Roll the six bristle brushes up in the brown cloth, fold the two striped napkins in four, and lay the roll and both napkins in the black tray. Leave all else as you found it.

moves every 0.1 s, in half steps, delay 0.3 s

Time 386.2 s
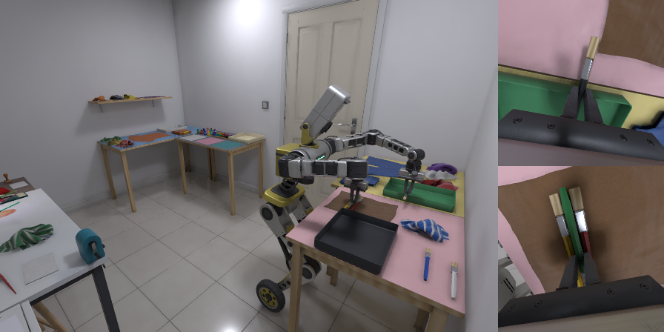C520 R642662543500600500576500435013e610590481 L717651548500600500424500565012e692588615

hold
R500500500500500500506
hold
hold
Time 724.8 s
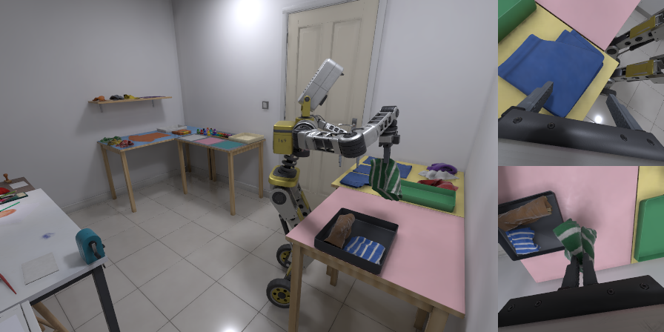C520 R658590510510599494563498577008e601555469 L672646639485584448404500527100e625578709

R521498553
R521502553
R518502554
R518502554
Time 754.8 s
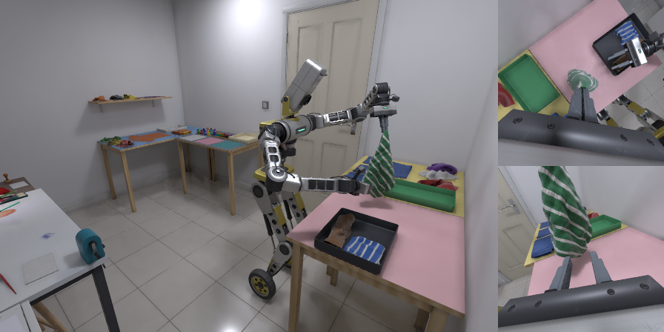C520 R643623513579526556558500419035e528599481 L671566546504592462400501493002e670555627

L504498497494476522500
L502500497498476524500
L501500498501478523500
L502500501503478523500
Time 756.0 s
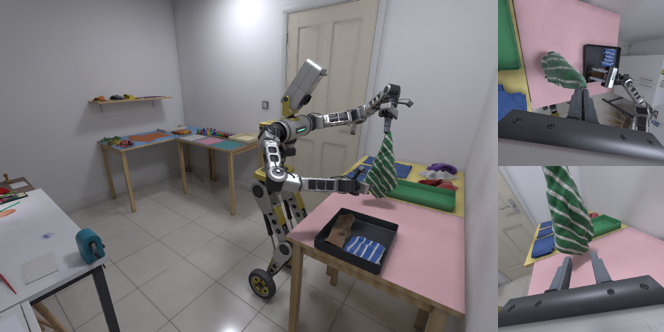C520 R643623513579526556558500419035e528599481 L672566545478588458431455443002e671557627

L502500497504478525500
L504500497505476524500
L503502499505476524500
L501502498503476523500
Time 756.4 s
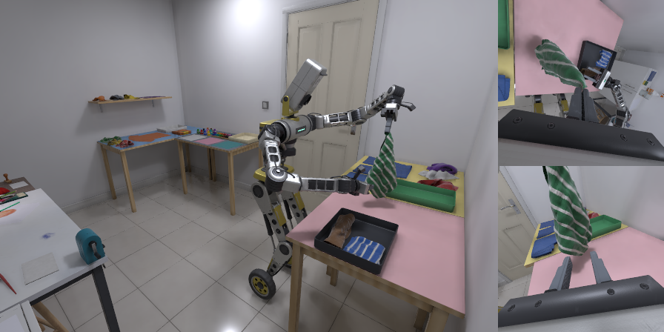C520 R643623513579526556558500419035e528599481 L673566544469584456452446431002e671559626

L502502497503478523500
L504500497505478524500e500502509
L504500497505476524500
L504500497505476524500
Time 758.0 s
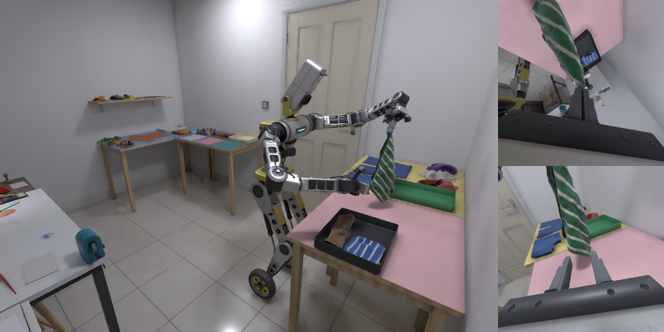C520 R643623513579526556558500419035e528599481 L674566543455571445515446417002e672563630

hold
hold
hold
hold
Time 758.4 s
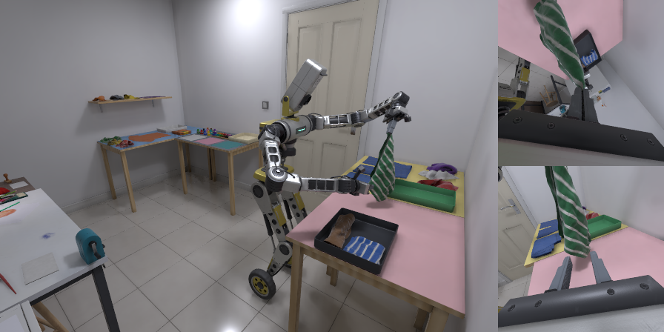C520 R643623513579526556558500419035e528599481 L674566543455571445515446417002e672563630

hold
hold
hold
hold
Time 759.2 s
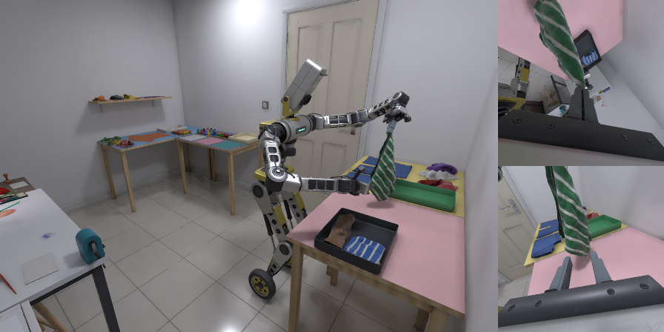C520 R643623513579526556558500419035e528599481 L674566543455571445515446417002e672563630

hold
hold
hold
hold
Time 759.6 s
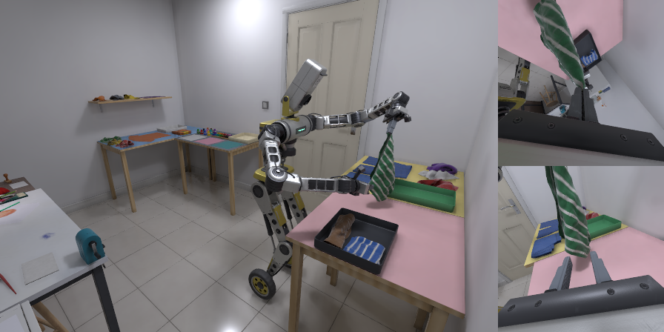C520 R643623513579526556558500419035e528599481 L674566543455571445515446417002e672563630

hold
hold
hold
hold
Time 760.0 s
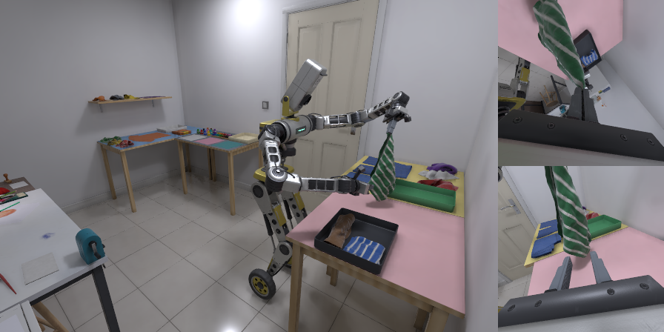C520 R643623513579526556558500419035e528599481 L674566543455571445515446417002e672563630

R499502530501514498500
R497504558501526498497
R497502563501526498500
R501498556502522497500
R506500551503524495500e556426481 L501500498
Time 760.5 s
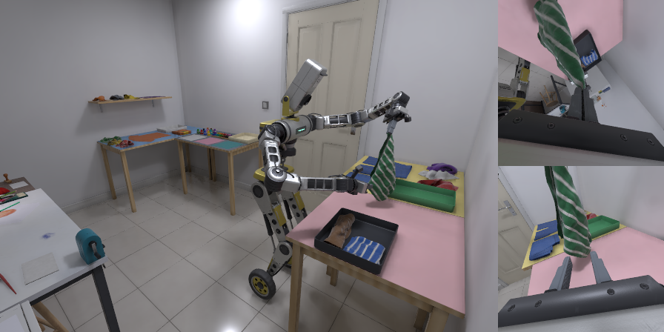C520 R643623520584525548550500413032e527597481 L674566543455571445515446417002e672563630

R508504551502528497500e575440494
R512510548500528500497e577470506
R517510547499526497500
R522508547500526496500
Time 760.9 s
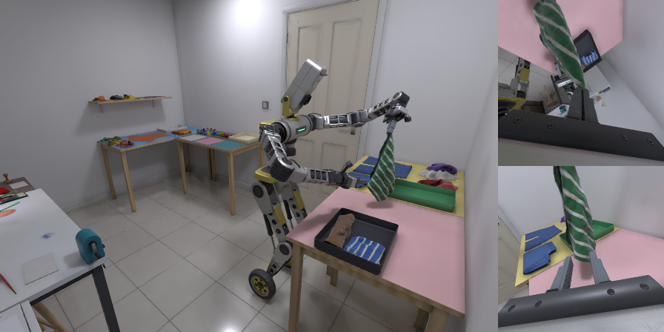C520 R644623532592522532533500405032e538583477 L674566543455571445515446417002e672563630

R523508549502524497500
R528506548500524496497
R535506545500524496500
R527504534501520498500
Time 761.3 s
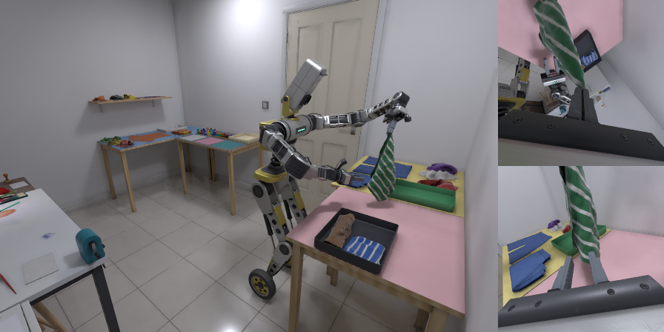C520 R648625543597520514514500401029e553587482 L674566543455571445515446417002e672563630

R513502514
R502500501
hold
hold
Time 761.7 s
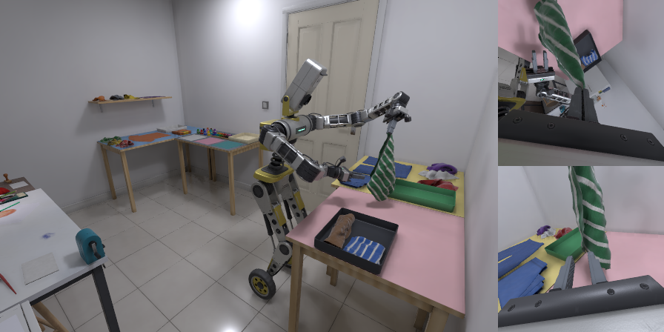C520 R653626550598518500500500400026e564594491 L674566543455571445515446417002e672563630

R511500497
R523502492501500498497e510492503
R525502491
R525504493
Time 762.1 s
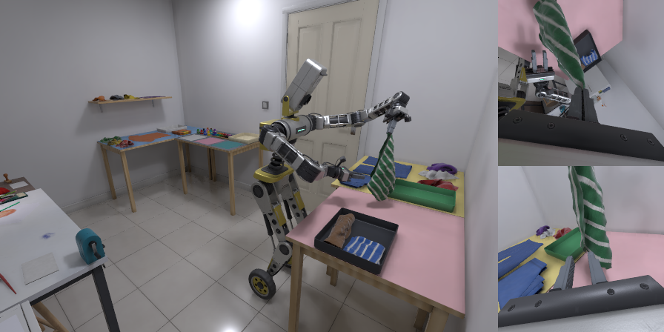C520 R654626549598518501501500400026e564593491 L674566543455571445515446417002e672563630

R524504495
R523504497
R522502498
R523504499
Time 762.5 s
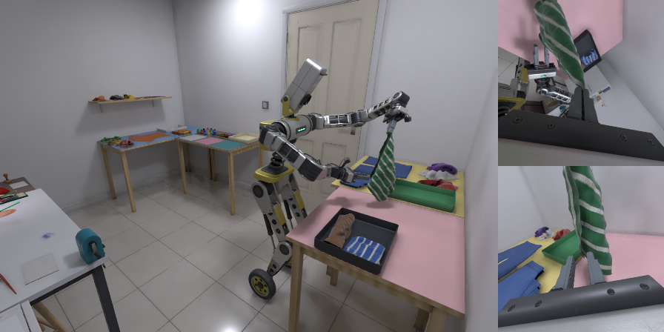C520 R660627548598517501501501400023e567593492 L674566543455571445515446417002e672563630

R524504502
R520504502
R511502501
hold
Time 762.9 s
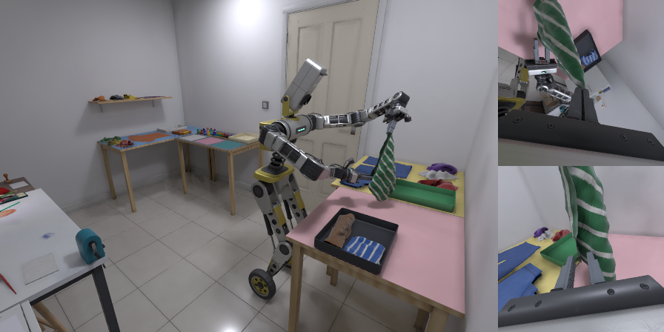C520 R665627548599517501501501400023e569593494 L674566543455571445515446417002e672563630

hold
hold
hold
hold
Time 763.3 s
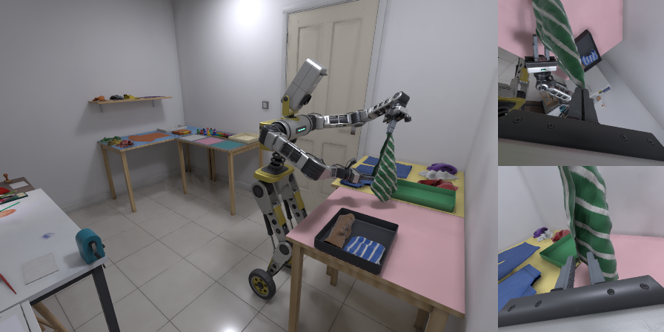C520 R666628548598517501501501400023e570593495 L674566543455571445515446417002e672563630

hold
hold
hold
hold
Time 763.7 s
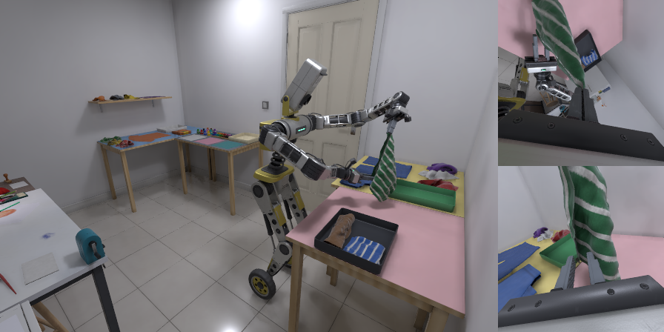C520 R666628548598517501501501400023e570593495 L674566543455571445515446417002e672563630

hold
hold
hold
hold
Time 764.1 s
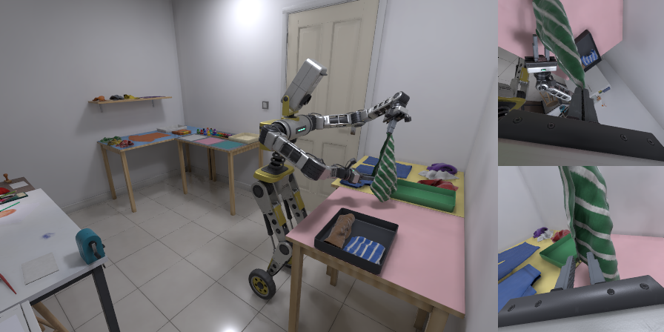C520 R666628548598517501501501400023e570593495 L674566543455571445515446417002e672563630

hold
hold
hold
hold
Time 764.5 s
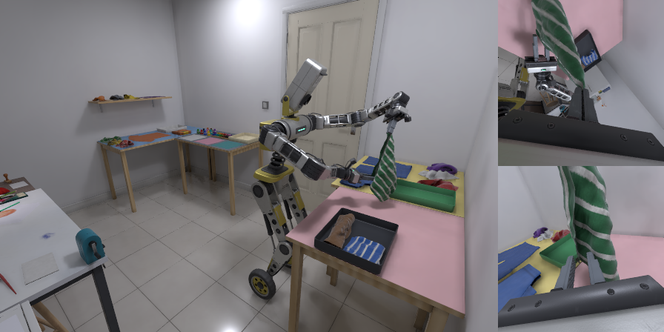C520 R666628548598517501501501400023e570593495 L674566543455571445515446417002e672563630

hold
hold
hold
hold
R504502505
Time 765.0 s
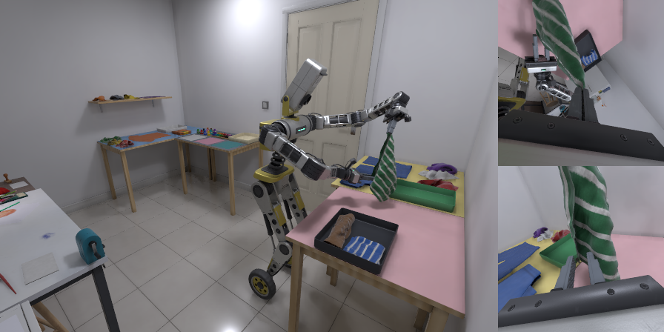C520 R666628548598517501501501400023e570593495 L674566543455571445515446417002e672563630

R508502507500500500496
R509502508
R509502508
hold
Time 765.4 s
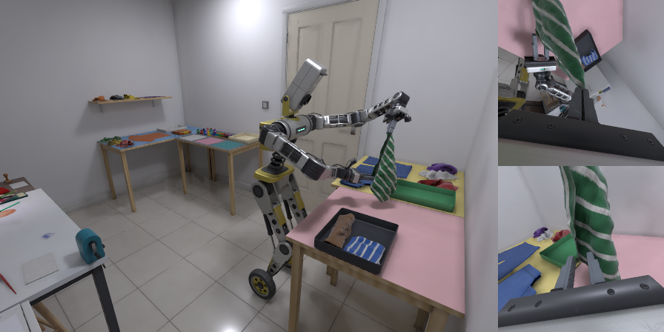C520 R667628549599517501501501400019e571593495 L674566543455571445515446417002e672563630

R501500503
hold
hold
hold
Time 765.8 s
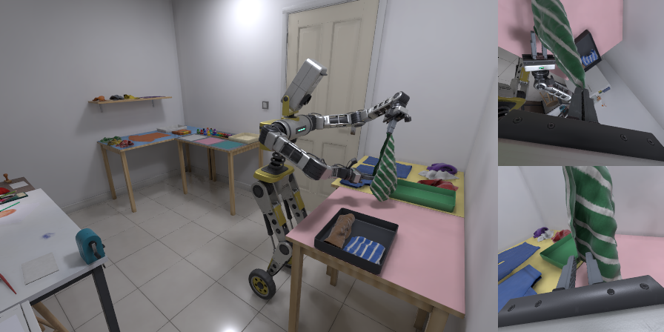C520 R669628550599517501501501400019e572594497 L674566543455571445515446417002e672563630

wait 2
R503496499498500499497
R503492499498500499493
R503492499500500500500
R503496499
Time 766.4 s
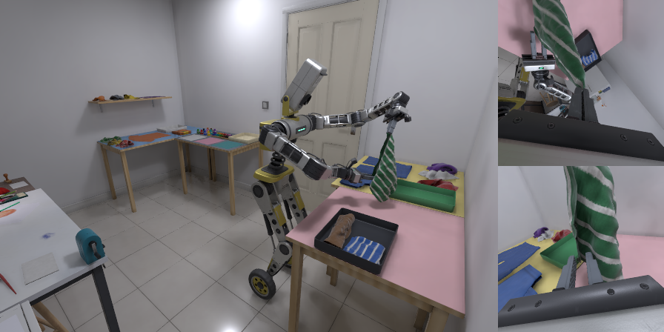C520 R669628550599517501501500400019e572594497 L674566543455571445515446417002e672563630

R503498499
hold
hold
R500500500500500500497
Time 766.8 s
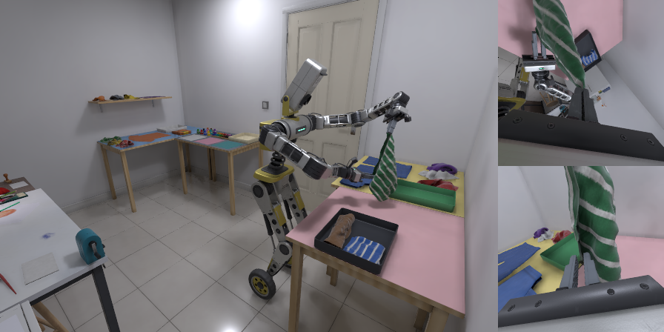C520 R669627550599517501501500400012e572593497 L674566543455571445515446417002e672563630

R502500501
hold
hold
R500500500500500500497
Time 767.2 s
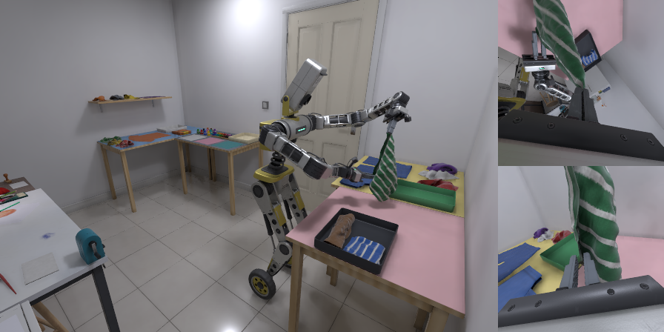C520 R669627550599517501501500400008e573593497 L674566543455571445515446417002e672563630

hold
hold
hold
R502500501
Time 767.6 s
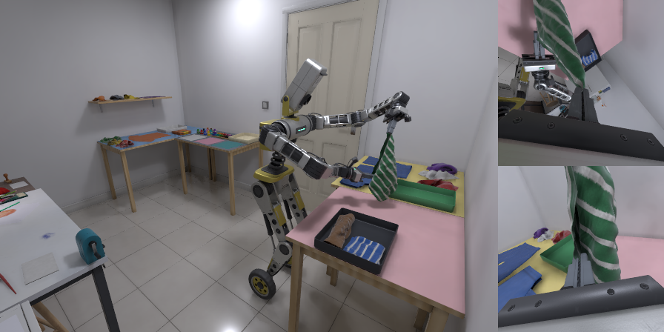C520 R670627550599517501501500400002e573593497 L674566543455571445515446417002e672563630

hold
hold
hold
hold
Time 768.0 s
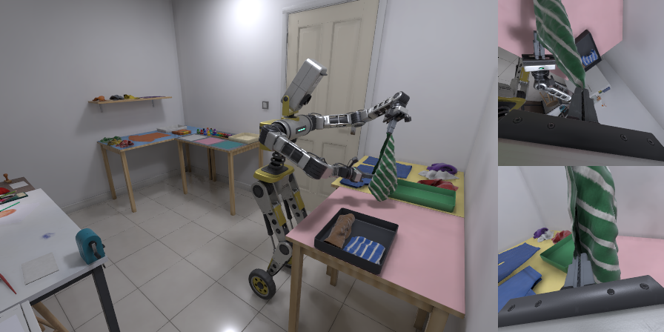C520 R670627550599517501501500400002e573593497 L674566543455571445515446417002e672563630

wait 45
R481490494499488502500 L505494512501494503500
R460480489498474503500 L510488524503490504500
R454474488498470503500 L510488526503488504500
R457476487500470504500 L509492525504486505500
R459476486500468504500 L508496527504488505500
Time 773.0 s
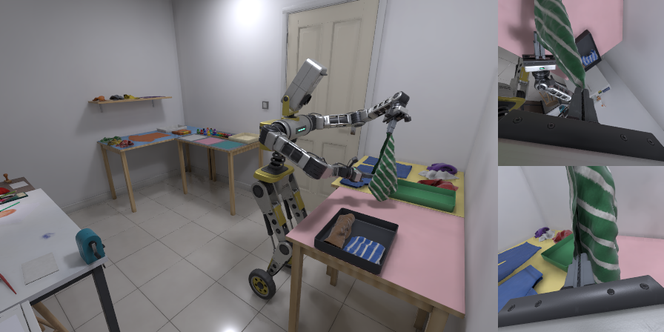C520 R667625549598518507507500400002e568589492 L675566545456571444518446418002e672562632

R460474489498468503500 L506496526503488504500
R461472487498470503500 L504498525502488505500
R465472485498470503500 L503500527502488505500
R468472484500470504500 L503502527503488504500
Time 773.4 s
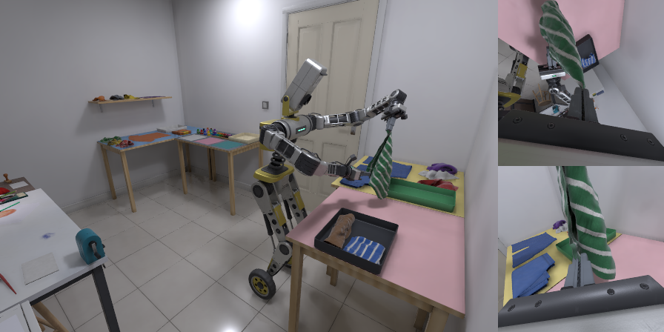C520 R657620546593521529530499405002e556581482 L677564550459571442527449418002e672563638

R469472482500470504500 L502504529503488504500
R470474483498468503500 L500506528504488505500
R474476485496470503500 L500508525504488505500
R478478485488482509500 L499510522503490504500
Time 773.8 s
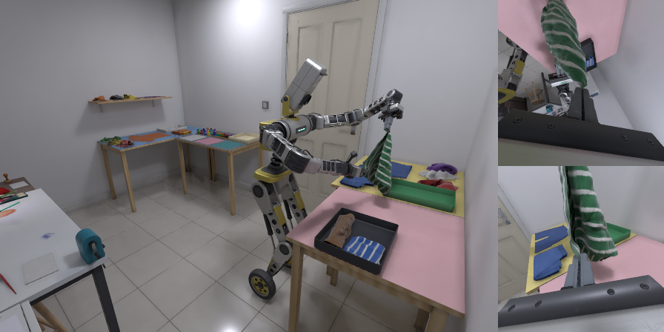C520 R649613543584524549551500414002e544579478 L678564556462570440537451421002e671564645

R484480488480496516500 L497512521501490503500
R486482488475502516500 L497512521501492503500
R486484488473502515500 L496510519503492504500
R489484487472502517500 L496512516503492504500
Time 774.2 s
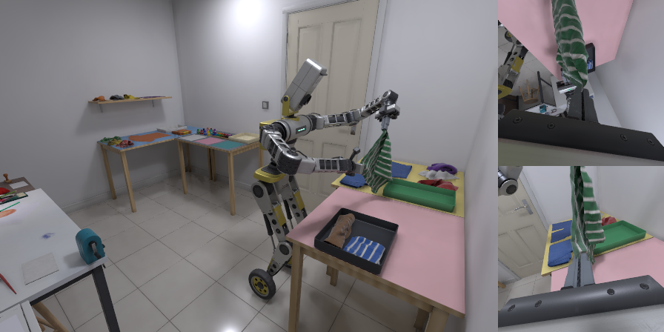C520 R644608539573532561565498424002e541569476 L677566562466571438545454423002e670565652

R489484487474502518500 L496514516501492503500
R489484487474502518500 L496516516501492503500
R491484488472502517500 L497516514503492502500
R491484488472502517500 L497518514503492502500
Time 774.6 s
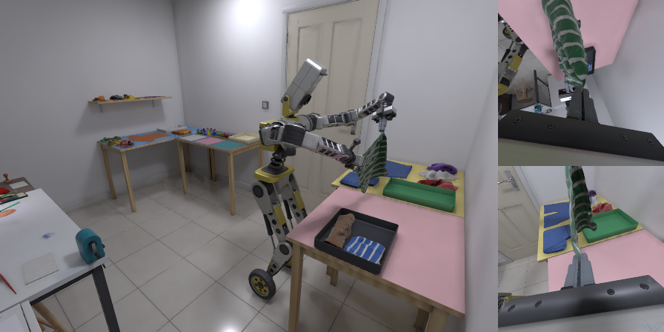C520 R641604536568552551564490424002e545543481 L677569566468571437551457426002e668567658

R491484488472502517500 L496518516501492503500
R491484488472502517500e510436556 L494520515501492503500
R492482489474502518500e508446555 L495520513503492504500
R493484487474502518500 L497522510503492504500
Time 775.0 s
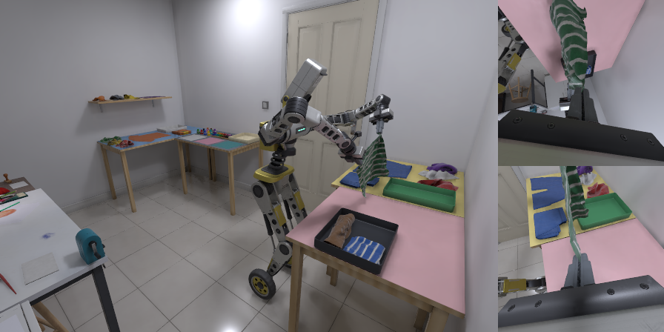C520 R639601534561570537565483426002e548523493 L676573569471571436556458428002e666568663

R494484490472502517500 L497522510501492503500
R493484492472502517500 L495524509502492501500
R494484494472502517500 L496524507503492502500
R494486494472502517500e514480540 L496524507503492504500
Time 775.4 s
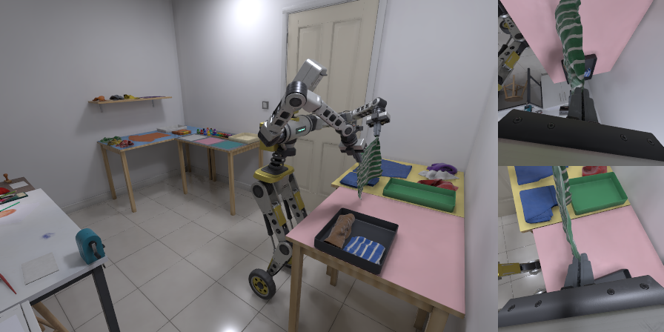C520 R637597531552583521566477429002e550512506 L675577572473571435562461432002e664569668

R494486494475502516500e514490528 L496524507501490503500
R494486494475502516500e514492528 L495526504501490503500
R494484494472500517500e517492530 L495526504503492504500
R494484494472502517500e519496527 L497526505503492504500
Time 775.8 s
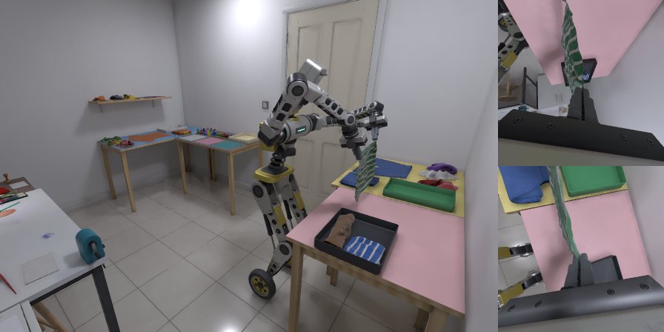C520 R636594530541591501568470433002e553507516 L674583573476571434567463435002e661570672

R493486496475502516500e519498522 L498526503502492501500
R495492497485502510500e511500513 L498516503
hold
L502500501
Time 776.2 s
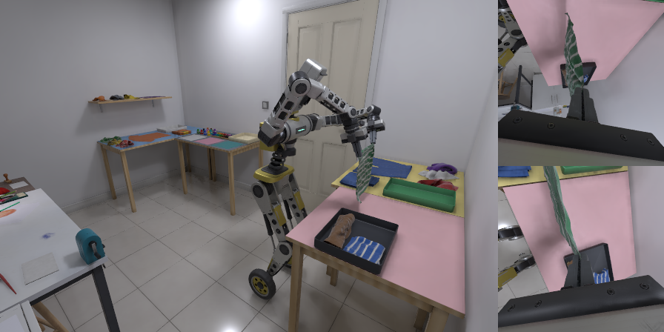C520 R635590528529594482571466439002e557506522 L672589574478572434572466439002e660570675

R500500500
L502500501
hold
hold
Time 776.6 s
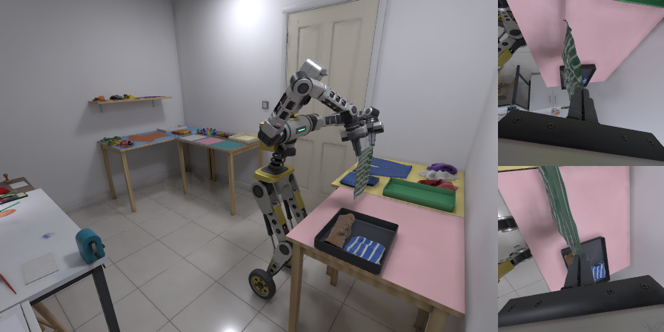C520 R634590528526594478572466440002e558506523 L672590574479572433572465440002e659570676

hold
hold
hold
hold
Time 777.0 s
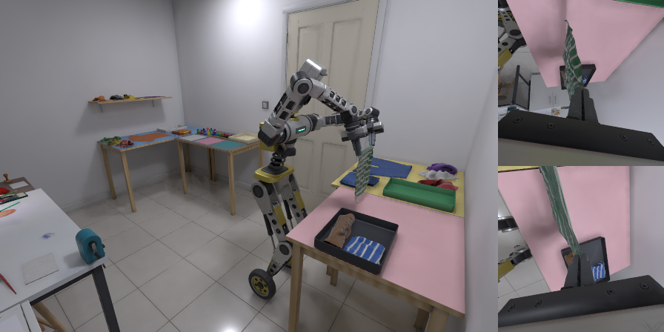C520 R634590528526594478572466440002e558506523 L672590574479572434572465440002e659570676

hold
hold
hold
hold
R503524495e513514482 L506522497
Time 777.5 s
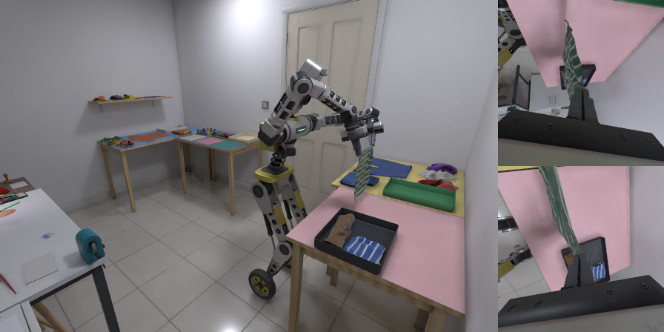C520 R634590528526594478572466440002e558506523 L672590574479572434572465440002e659570676

R509548489e525530464 L511546492503500499500
R513554485e530536464 L516552488
R516548484 L520546486504498497500
R519540483 L522538485502498497500
R523534479498498499500e524530481 L527534481502498497500
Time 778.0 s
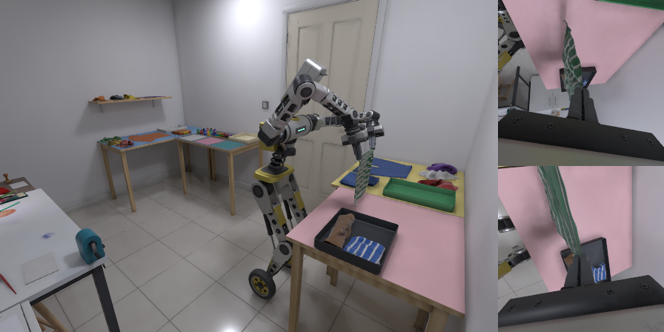C520 R636597526526594478572466440002e562511517 L674598572479572434572466440002e660572675

R531530474e523538472 L532528476503498495500e515504474
R533526470499500497500e522540469 L536524472503498495500
R533520470e518540471 L536516472501498494500
R533516470e518534480 L536514472503498495500
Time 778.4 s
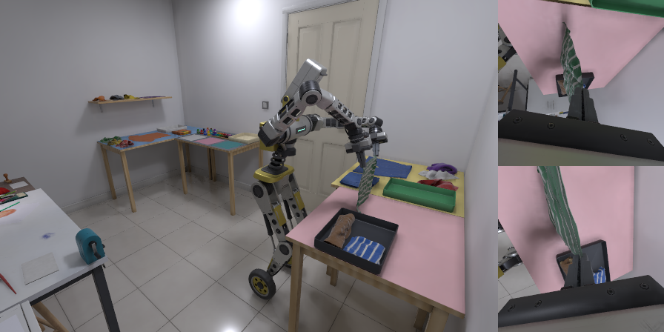C520 R641605522527594477572465441002e568517513 L679605568482574435572465440002e662574670

R534514469498500499500e517530486 L536512472503498495500
R534512469e516534484 L536510472503498495500
R532512472499500497500e515538481 L535510474503496495500
R530514471e515532486 L534512476503496495500
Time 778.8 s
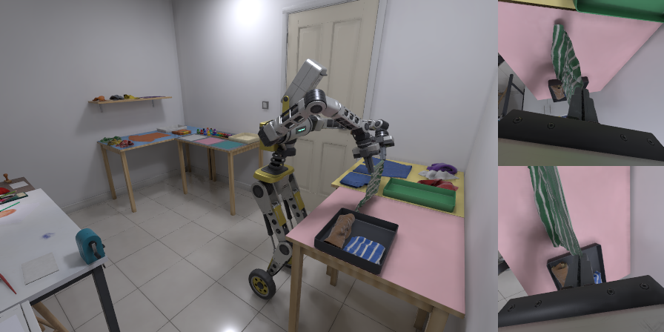C520 R649608516528593477572464441002e572525509 L687609562485575436572464440002e666576662

R526516474498500499500e516528493 L531514478503498495500
R524520477497500498500e514524499 L527518481501498494500
R523522479497500496500 L526520482501498494500
R523522479e513528493 L526520482501498494500
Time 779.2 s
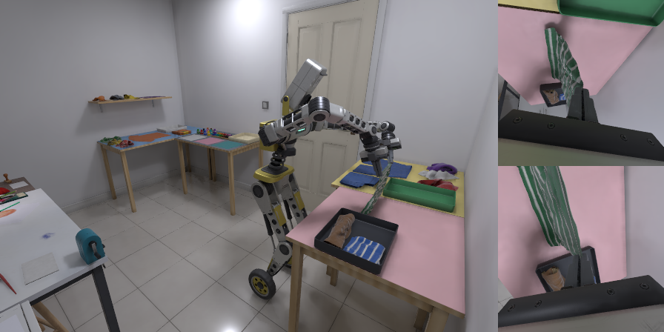C520 R656611510529593476571462441002e576532506 L694612556488577437571463441002e668577655

R522526478499500497500e511536488 L524522481501498494500
R522528478497500496500e512536491 L524526481503498495500
R524528477 L526528482503496495500
R524528477497500498500 L529528482501496494500
